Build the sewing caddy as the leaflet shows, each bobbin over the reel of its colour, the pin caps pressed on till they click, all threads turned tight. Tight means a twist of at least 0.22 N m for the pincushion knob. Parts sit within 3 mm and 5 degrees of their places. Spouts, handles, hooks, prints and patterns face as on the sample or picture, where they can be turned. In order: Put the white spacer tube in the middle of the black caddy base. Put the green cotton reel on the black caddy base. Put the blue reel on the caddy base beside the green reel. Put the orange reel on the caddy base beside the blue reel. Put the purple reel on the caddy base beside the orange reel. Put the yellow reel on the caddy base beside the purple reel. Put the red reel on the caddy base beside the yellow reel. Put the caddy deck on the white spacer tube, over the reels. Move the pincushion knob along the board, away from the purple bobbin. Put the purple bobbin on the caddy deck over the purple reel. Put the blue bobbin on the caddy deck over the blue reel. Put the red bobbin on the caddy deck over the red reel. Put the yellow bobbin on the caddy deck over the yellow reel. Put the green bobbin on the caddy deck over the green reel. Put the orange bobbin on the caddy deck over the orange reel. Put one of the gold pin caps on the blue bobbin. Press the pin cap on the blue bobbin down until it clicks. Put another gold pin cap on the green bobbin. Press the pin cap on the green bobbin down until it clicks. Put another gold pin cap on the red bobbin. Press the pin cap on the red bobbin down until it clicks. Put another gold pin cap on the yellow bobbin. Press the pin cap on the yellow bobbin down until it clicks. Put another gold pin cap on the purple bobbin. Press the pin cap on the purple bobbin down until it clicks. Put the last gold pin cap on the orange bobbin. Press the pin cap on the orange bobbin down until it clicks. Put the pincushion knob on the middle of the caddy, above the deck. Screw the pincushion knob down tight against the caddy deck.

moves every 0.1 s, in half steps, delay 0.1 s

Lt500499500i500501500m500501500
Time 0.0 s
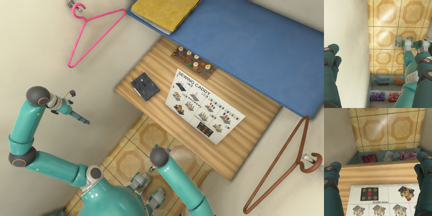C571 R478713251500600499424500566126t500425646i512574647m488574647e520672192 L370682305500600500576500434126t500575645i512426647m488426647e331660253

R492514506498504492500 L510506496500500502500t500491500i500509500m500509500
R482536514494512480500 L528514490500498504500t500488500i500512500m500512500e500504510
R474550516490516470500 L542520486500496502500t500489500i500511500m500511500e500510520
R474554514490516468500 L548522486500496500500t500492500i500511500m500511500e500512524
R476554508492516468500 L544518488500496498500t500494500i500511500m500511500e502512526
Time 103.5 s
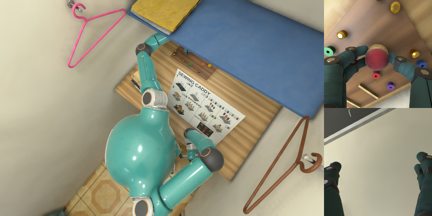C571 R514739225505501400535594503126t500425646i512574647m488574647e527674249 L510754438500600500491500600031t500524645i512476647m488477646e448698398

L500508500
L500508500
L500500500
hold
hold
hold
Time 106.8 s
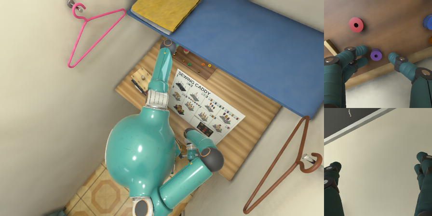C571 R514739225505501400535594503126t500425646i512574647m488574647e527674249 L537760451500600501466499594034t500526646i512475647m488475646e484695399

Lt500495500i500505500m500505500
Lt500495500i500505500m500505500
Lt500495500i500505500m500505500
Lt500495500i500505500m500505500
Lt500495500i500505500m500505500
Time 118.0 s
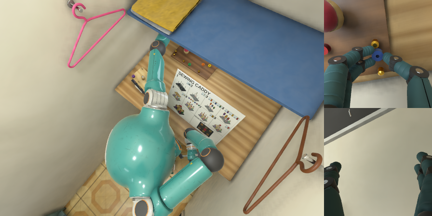C571 R514739225505501400535594503126t500425646i512574647m488574647e527674249 L510755460500600501442499582011t500516645i512486646m488488646e469698400

L424494437t500493498i500507498m500506498
L420494432t500493497m500507497
L420494429t500491496i500507497
L423494429497502500500
L426492429
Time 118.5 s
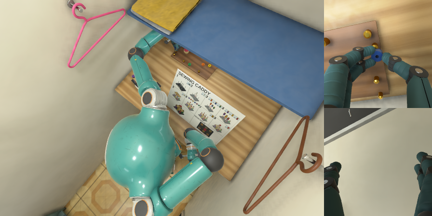C571 R514739225505501400535594503126t500425646i512574647m488574647e527674249 L489753442500600501442499582009t500514645i512487646m488489646e436700394

L428488425t500492497e415506448
L429484424e420504444
L432482423e426498441
L433478424e430496436
L435474423
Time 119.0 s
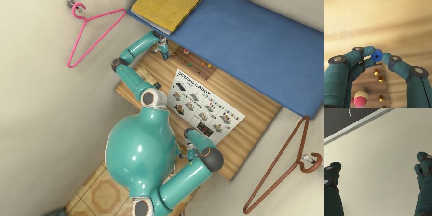C571 R514739225505501400535594503126t500425646i512574647m488574647e527674249 L469748421500600501443499582009t500514645i512487646m488489646e412700379

L437468422
L437466422
L439464423
L441464424
L444464427
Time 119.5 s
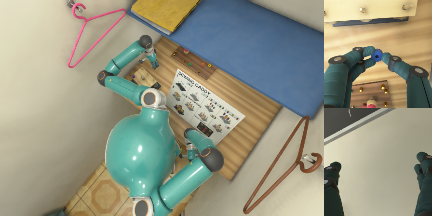C571 R514739225505501400535594503126t500425646i512574647m488574647e527674249 L452739400500600501443499582009t500514645i512487646m488489646e395697358

L455474439
L468490458e482504449
L482500477
L493502493
L498502499
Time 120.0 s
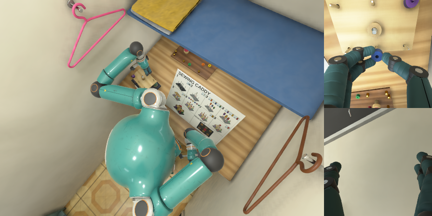C571 R514739225505501400535594503126t500425646i512574647m488574647e527674249 L443734388500600500443500582009t500514645i512487646m488489646e388695341

hold
hold
L500502500498500499500
L501506498498500496500
L501510498
L500512500
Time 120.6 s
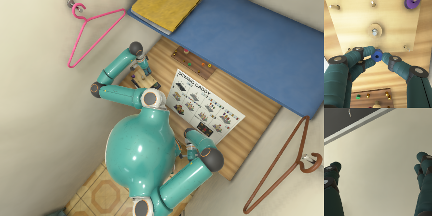C571 R514739225505501400535594503126t500425646i512574647m488574647e527674249 L443735387501600499443501582009t500515645i512487646m488489646e388696340

L500512500
L500512500
L500510500
L500510500
L500510500
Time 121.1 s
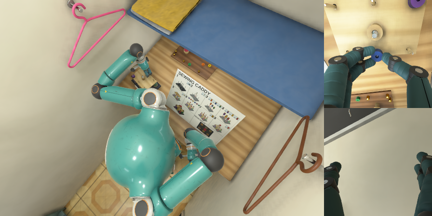C571 R514739225505501400535594503126t500425646i512574647m488574647e527674249 L443738387501600499443502582009t500515645i512487646m488489646e388698340

L500512500
L500512500
L500510500
L500508500
hold
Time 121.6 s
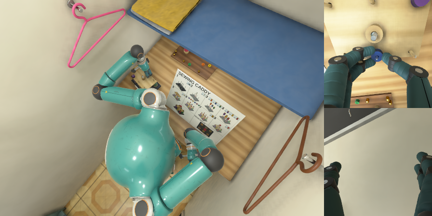C571 R514739225505501400535594503126t500425646i512574647m488574647e527674249 L443741387501600499443501582009t500515645i512487646m488489646e388700339

hold
hold
Lt500496499i500503499m500503499
L500498500t500499500i500501500m500501500
L500496500t500501500i500498500m500499500
Lt500503500i500497500m500497500
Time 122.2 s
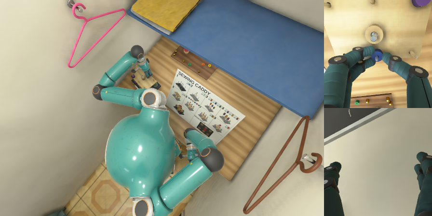C571 R514739225505501400535594503126t500425646i512574647m488574647e527674249 L443742387501600499443501582011t500515645i512487646m488488646e388700339

L500496500t500504500i500496500m500496500
L503494500t500508500i500492500m500489500
L513486502t500508500i500492500m500489500
L530480506i500493500
L560494512
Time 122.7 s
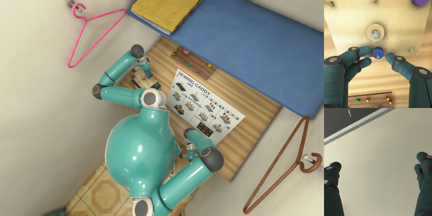C571 R514739225505501400535594503126t500425646i512574647m488574647e527674249 L444740388501600499443501582027t500523645i512479646m488479646e389699341

L586512516
L599522518
L601522519e556514598
L598522520502500501500e564516593
L598522520e575516589
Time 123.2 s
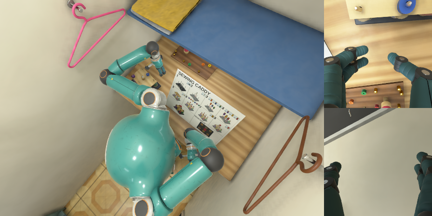C571 R514739225505501400535594503126t500425646i512574647m488574647e527674249 L464742391501600499443501582034t500526645i512475646m488475646e399699363

L598522520e578510581
L598520520e579508572
L599520523
L598520527
L594518536
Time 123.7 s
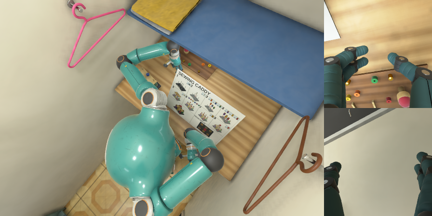C571 R514739225505501400535594503126t500425646i512574647m488574647e527674249 L493748398500600499443500582034t500526645i512475646m488475646e421702385

L589516547
L580512561502500501500
L570508571
L559504583
L546502591
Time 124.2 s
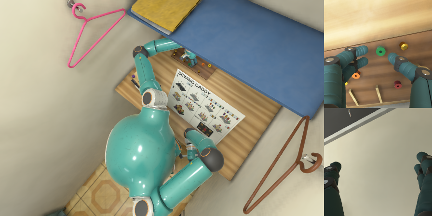C571 R514739225505501400535594503126t500425646i512574647m488574647e527674249 L517753412499600500443500582034t500526645i512475646m488475646e445700397

L538500592
L534500587
L526500572
L519500553
L509500528
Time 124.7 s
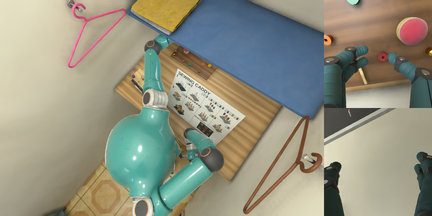C571 R514739225505501400535594503126t500425646i512574647m488574647e527674249 L527753435499600499443500582034t500526645i512475646m488475646e462696400

hold
hold
hold
L499518502t500496500i500503500m500503500
L498534503t500495500i500504500m500504500
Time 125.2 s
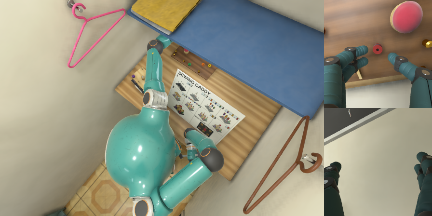C571 R514739225505501400535594503126t500425646i512574647m488574647e527674249 L528753439499600500443500582034t500526645i512475646m488475646e465695400

L499538502
L500530500t500495500i500504500m500504500
L500516500t500496500i500504500m500504500
Lt500496500m500504500
Lt500496500i500504500m500504500
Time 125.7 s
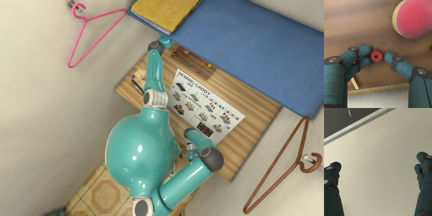C571 R514739225505501400535594503126t500425646i512574647m488574647e527674249 L528761439499600500443500582021t500519645i512481646m488480646e465698400

L500500500t500496500m500504500
Lt500496500i500504500m500504500
Lt500496500i500504500m500504500
L500498500t500501500m500499500
L500484500t500498499i500501500m500501500
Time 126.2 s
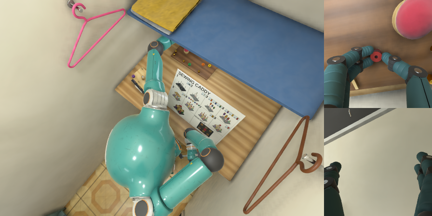C571 R514739225505501400535594503126t500425646i512574647m488574647e527674249 L528761440499600500443500582012t500514646i512485646m488485647e465698400

L498470499t500494497i500503498m500504498
L490472493t500489496i500505498m500507498
L484486489t500492497i500504498m500505498
L486496492t500494498i500505499
Li500505498m500506498
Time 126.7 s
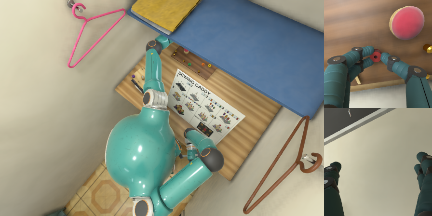C571 R514739225505501400535594503126t500425646i512574647m488574647e527674249 L526755438500600500443500582010t500512645i512485646m488485646e462696400

L500500500t500494498
Li500506498
Lt500493497
Lt500492497m500506498 B504495500
B509487500
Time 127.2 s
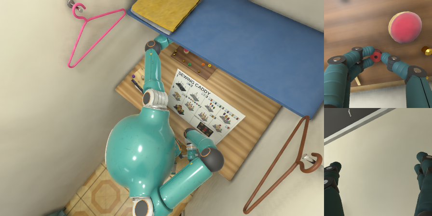C571 R514739225505501400535594503126t500425646i512574647m488574647e527674249 L525755438499600500443500582010t500513645i512486646m488486646e462696400

B515479500
Li500506498m500507498 B518474500
Lt500492497i500507498 B518474500
B516478500
B511486500
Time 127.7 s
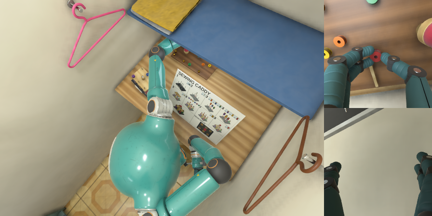C571 R520739213505501400535594503126t500425646i512574647m488574647e534674237 L532755426499600500443500582010t500513645i512486646m488486646e468696388

Lt500491496
L498502503m500507497
Li500507497
hold
hold
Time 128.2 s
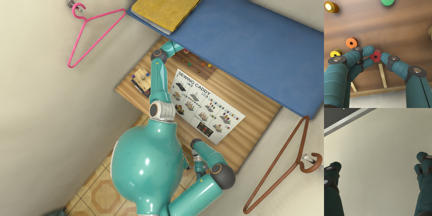C571 R522739210505501400535594502126t500425646i512574647m488574647e536674234 L534755423499600500443500582009t500512645i512486646m488486646e470696385

hold
hold
L493500495
L462494474
L427488454
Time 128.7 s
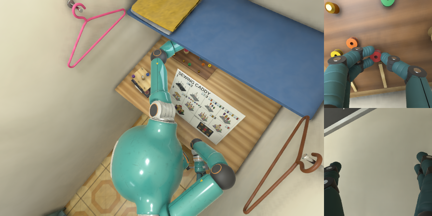C571 R522739210505501400535594503126t500425646i512574647m488574647e536674234 L534755422499600500443500582009t500512645i512486646m488486646e470696385

L410486444
L408486440498500499500
L410484440498500499500
L413482439
L416480439
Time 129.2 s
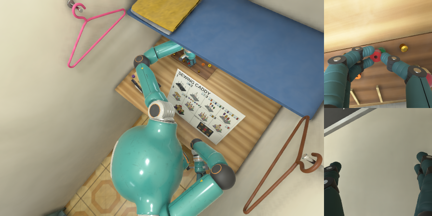C571 R522739210505501400535594503126t500425646i512574647m488574647e536674234 L511751407500600500443500582009t500512645i512486646m488486646e443698378

L416476439
L417472437
L417472437
L416470439
L416470442
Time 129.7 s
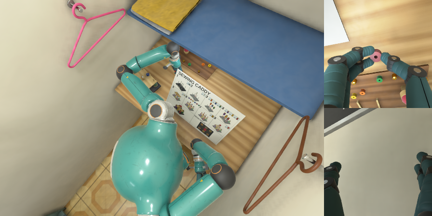C571 R522739210505501400535594503126t500425646i512574647m488574647e536674234 L491745392500600501443500582009t500512645i512486646m488486646e420697363

L415470443
L414472445e439496409
L411474450
L408476453
L406478454
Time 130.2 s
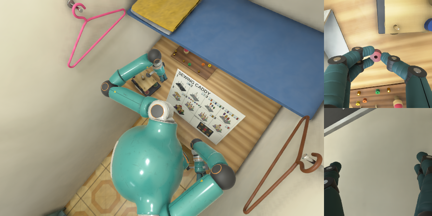C571 R522739210505501400535594503126t500425646i512574647m488574647e536675233 L465736375501600500443500582009t500512645i512486646m488486646e402695338

L406484456
L413500461
L424516466
L453514480
L485506494
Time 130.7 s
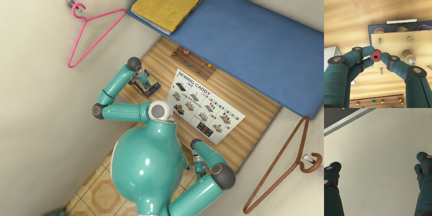C571 R522739210505501400535594503126t500425646i512574647m488574647e536675233 L440734363501600500443500582009t500512645i512486646m488486646e394696308

hold
hold
hold
hold
L499500502
L496502502498500499500
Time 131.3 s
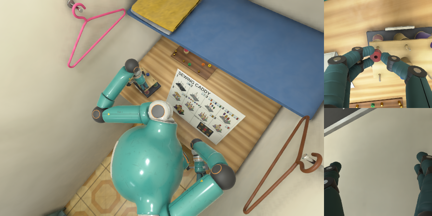C571 R522739210505501400535594503126t500425646i512574647m488574647e536675233 L438734362500600500443500582009t500512645i512486646m488486646e394696306

L496504502498500496500
L497504500
L499506502
L499508502
L500510500
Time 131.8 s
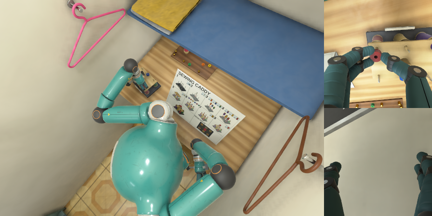C571 R522739210505501400535594503126t500425646i512574647m488574647e536675233 L438736363502600499443502582009t500512645i512486646m488486646e394697305

L500512500
L500512500e503516502
L500512500
L500510500
L500510500
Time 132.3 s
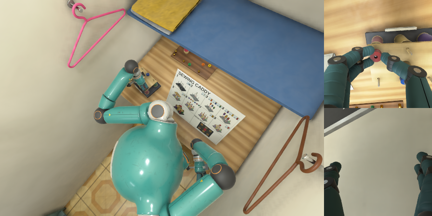C571 R522739210505501400535594503126t500425646i512574647m488574647e536674234 L438739363502600499443502582009t500512645i512486646m488486646e395701305

L500512500
L500512500
L500508500
hold
hold
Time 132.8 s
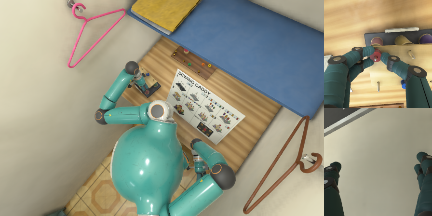C571 R522739210505501400535594503126t500425646i512574647m488574647e536674234 L438741363502600499443502582009t500512645i512486646m488486646e395702305

hold
Lt500496499i500504499m500504499
L500498500t500501500i500501500m500501500
L500496500t500501500i500498500m500498500
Lt500502500i500497500m500497500
L500496500t500503500i500496500m500496500
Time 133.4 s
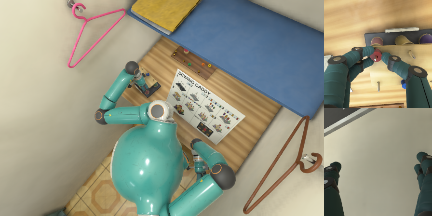C571 R522739210505501400535594503126t500425646i512574647m488574647e536674234 L438741363502600499443502582012t500514645i512485646m488485646e395702305

L500492500t500509500i500492500m500492500
L500470500t500510500i500492500m500492500
L506450502t500508500
L541454511
L579472523
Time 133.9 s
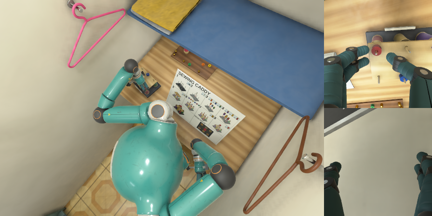C571 R522739210505501400535594503126t500425646i512574647m488574647e536674234 L438735363502600499443502582031t500524645i512476646m488476646e394697306

L599492530
L602506532e530492618
L601516534500500500500e540502618
L597522536e549504612
L595528539e556508605
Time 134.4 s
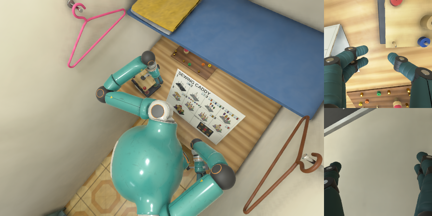C571 R522739210505501400535594503126t500425646i512574647m488574647e536675234 L463733371501600499443502582034t500526645i512475646m488475646e400692335

L596530540
L595532539
L595532539
L593530541502500501500
L595528542
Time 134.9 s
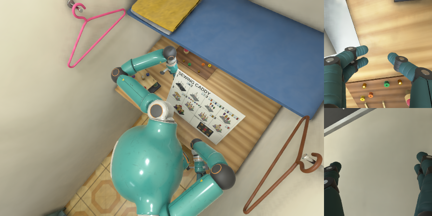C571 R522739210505501400535594503126t500425646i512574647m488574647e536674234 L489742382501600498443502582034t500526645i512475646m488475646e418694362

L596524540
L596522540
L596518540
L598514541
L598512541
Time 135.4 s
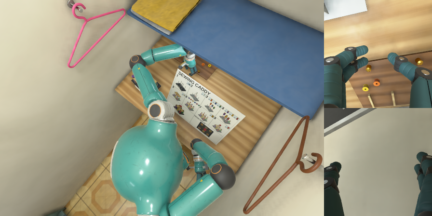C571 R522739210505501400535594503126t500425646i512574647m488574647e536674234 L516748393500600499443501582034t500526645i512475646m488475646e443695378

L598510541503500500500
L596508540
L590508536
L571508528
L551508521
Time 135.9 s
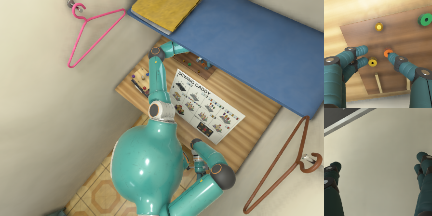C571 R523739210505501400535594503126t500425646i512574647m488574647e536674234 L542751404500600499443500582034t500526645i512475646m488475646e471691385

L526504511
hold
hold
hold
L500518500t500496500i500503500m500504500
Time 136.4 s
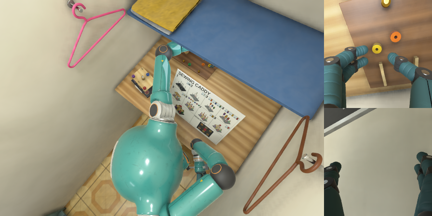C571 R522739210505501400535594503126t500425646i512574647m488574647e536674234 L549752407500600500443500582034t500526645i512475646m488475646e478689385

L500536500t500495500i500504500m500505500
L497538500t500495500i500504500
L500530500t500495500i500504500m500505500
L500516500t500495500i500504500m500505500
Lt500495500i500504500m500505500
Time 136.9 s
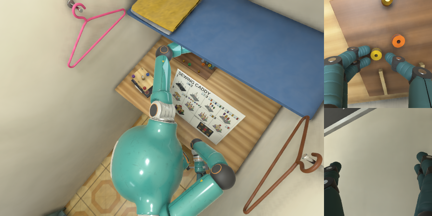C571 R522739210505501400535594503126t500425646i512574647m488574647e536674234 L549760407500600500443500582023t500520645i512479646m488480646e478691385

Lt500495500i500504500m500505500
Lt500495500i500504500m500505500
Lt500495500i500504500m500505500
Lt500499500i500499500m500501500
L498498499t500496498i500502499m500503499
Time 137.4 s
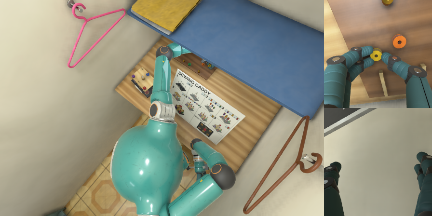C571 R522739210505501400535594503126t500425646i512574647m488574647e536674234 L549760407500600500443500582012t500514646i512484647m488486647e478691385

L486480495t500492496i500506498m500506497
L469464493500504500500t500489495i500509497m500508496
L440466485500508500500
L416478478500510500500m500508497
L402484476500512500500m500507498
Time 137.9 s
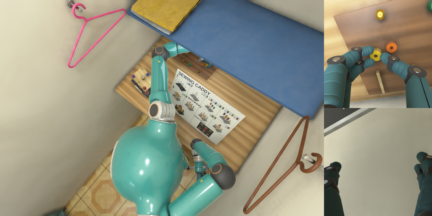C571 R523739210505501400535594503126t500425646i512574647m488574647e536674234 L542754405500600500445500584009t500512645i512485646m488487646e470691385

L401486475500512500500
L401486475499512502500
L401484475499512502500
L401482475499512502500
L401480475499512502500
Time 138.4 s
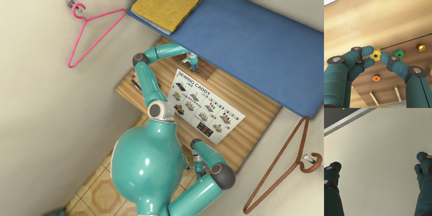C571 R522739210505501400535594503126t500425646i512574647m488574647e536674234 L517750399500600500454500589009t500512645i512485646m488487646e443694378

L403478474499512502500
L405474475500512500500
L405472475500512500500
L405470475499512502500
L405468475499512502500
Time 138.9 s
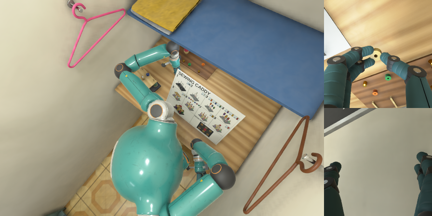C571 R522739210505501400535594503126t500425646i512574647m488574647e536674234 L488743391501600501465500594009t500512645i512485646m488487646e419692363

L405466475499512502500
L405468475500512500500
L405470475500512500500
L405472475499512502500e460496418
L405474475499512502500
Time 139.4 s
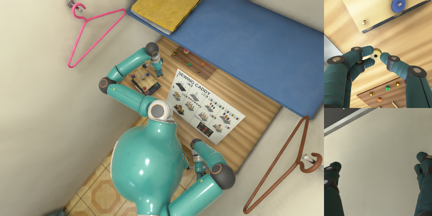C571 R522739210505501400535594503126t500425646i512574647m488574647e536674234 L461734384501600501476499597009t500512645i512485646m488487646e402688340

L405480472500512500500
L403486471500512500500
L405494472499512502500
L413504474499512502500e491516433
L445522484
